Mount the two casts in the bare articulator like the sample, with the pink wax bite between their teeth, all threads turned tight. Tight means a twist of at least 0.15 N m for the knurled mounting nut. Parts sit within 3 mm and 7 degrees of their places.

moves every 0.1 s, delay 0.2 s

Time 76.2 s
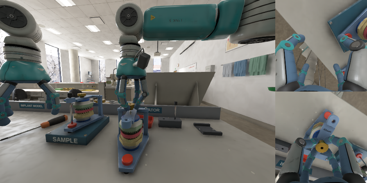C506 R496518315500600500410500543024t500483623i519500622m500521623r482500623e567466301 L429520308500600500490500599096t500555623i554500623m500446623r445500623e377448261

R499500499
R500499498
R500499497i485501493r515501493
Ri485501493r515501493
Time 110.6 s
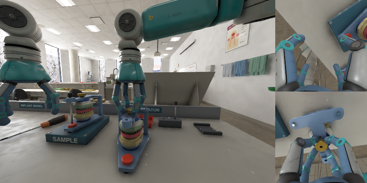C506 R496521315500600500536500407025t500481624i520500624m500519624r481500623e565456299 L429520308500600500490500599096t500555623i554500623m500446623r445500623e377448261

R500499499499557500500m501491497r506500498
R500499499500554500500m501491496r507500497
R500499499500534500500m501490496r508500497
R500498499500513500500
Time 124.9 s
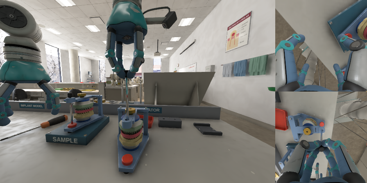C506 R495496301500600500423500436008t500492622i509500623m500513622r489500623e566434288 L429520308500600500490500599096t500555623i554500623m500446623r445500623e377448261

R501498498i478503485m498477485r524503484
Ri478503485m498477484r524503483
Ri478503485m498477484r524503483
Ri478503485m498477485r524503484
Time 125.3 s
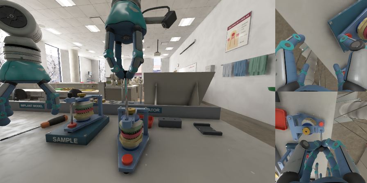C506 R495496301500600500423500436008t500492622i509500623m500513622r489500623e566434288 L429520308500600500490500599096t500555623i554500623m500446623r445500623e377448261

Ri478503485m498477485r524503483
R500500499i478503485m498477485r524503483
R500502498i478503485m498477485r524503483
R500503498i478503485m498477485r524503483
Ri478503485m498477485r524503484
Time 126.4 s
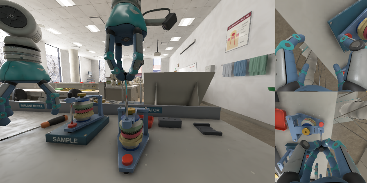C506 R495498301500600500423500436008t500491622i509500623m500513622r489500623e566434288 L429520308500600500490500599096t500555623i554500623m500446623r445500623e377448261

R501522499i478503485m498477485r524503483
R500524499i478503485m498477485r524503484
R500526498i478503485m498477484r524503483
R500525498i478503485m498477484r524503483
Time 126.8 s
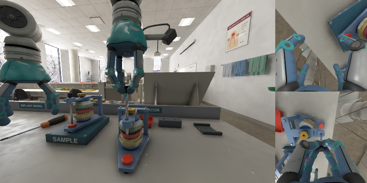C506 R495506301500600500423500436008t500491622i509500623m500513622r489500623e565437290 L429520308500600500490500599096t500555623i554500623m500446623r445500623e377448261

R500522498i478503485m498477485r524503483
R500517498i478503485m498477485r524503483
R500513498i478503485m498477485r525503483
R500508498i478503485m498477485r525503483
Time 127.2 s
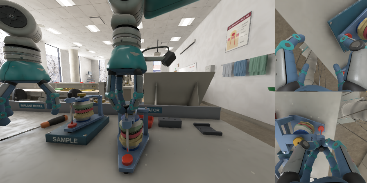C506 R495517300500600500423500436008t500491622i509500623m500513622r489500623e564441292 L429520308500600500490500599096t500555623i554500623m500446623r445500623e377448261

Ri478503485m498477485r525503483
Ri478503485m498477485r525503483
Ri478503485m498477485r525503483
Ri478503485m498477485r525503483
R500499499t500506497i488502494m499487494r513502493
Rt500501500i499500500m500499500r501500500
R500498499t500498500i501500500m500501500r499500500
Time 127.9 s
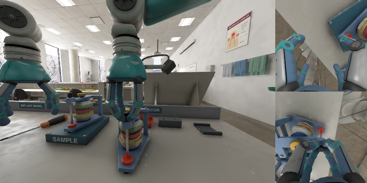C506 R495520300500600500423500436008t500491622i509500623m500513622r488500623e563443293 L429520308500600500490500599096t500555623i554500623m500446623r445500623e377448261

R500496499t500497500i503500500m500503500r498500500
R500491499t500496499i504500499m500503499r497500499
R500483499t500492499i508500499m500507499r494500499
R506476497t500493500m500506500r494500500
R518470492i506500501m500503501
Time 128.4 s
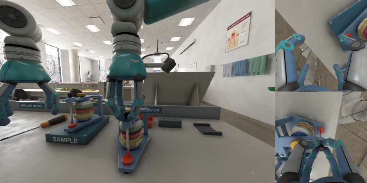C506 R495518300500600500424500436014t500488623i512500623m500516623r486500623e564442293 L429520308500600500490500599096t500555623i554500623m500446623r445500623e377448261

R532469487t500497501r498500501
R543472482
R548476479
R550479478
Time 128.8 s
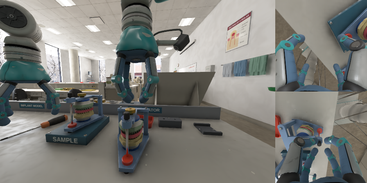C506 R502507297500600500423500436026t500481623i519500623m500521623r480500623e572436289 L429520308500600500490500599096t500555623i554500623m500446623r445500623e378448261

R546481480
R540484483500500499500
R527489488
R512495494
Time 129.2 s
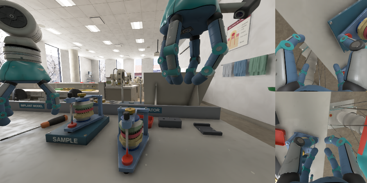C506 R523498289499600500423499436026t500480623i519500623m500520623r480500624e594431281 L429520308500600500490500599096t500555623i554500623m500446623r445500623e377448261

hold
hold
hold
hold
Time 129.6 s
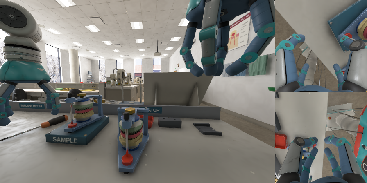C506 R530496286500600500423500436026t500480623i519500623m500520623r480500624e601431277 L429520308500600500490500599096t500555623i554500623m500446623r445500623e377448261

hold
hold
hold
hold
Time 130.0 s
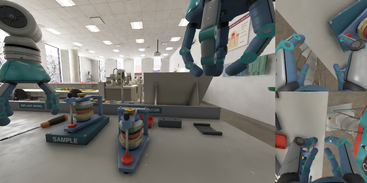C506 R530496286500600500423500436026t500480623i519500623m500520623r480500624e601431277 L429520308500600500490500599096t500555623i554500623m500446623r445500623e377448261

hold
hold
hold
hold
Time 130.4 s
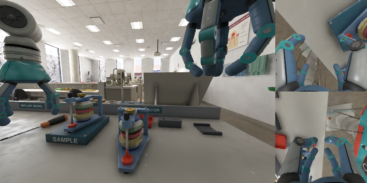C506 R530496286500600500423500436026t500480623i519500623m500520623r480500624e601431277 L429520308500600500490500599096t500555623i554500623m500446623r445500623e377448261

done
